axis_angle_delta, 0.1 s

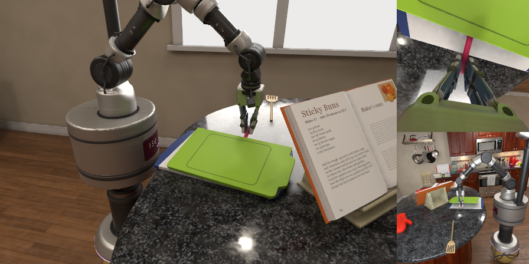R 535 17 67, 1 14 -99, -99 13 1, 14. Camera 576 -896 503, -22 86 -45, 97 24 -1

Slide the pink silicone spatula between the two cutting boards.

position: 0.1 0.2 -1.7; rotation: -0.99 0.12 0.00 4.9; gripper: 0.0
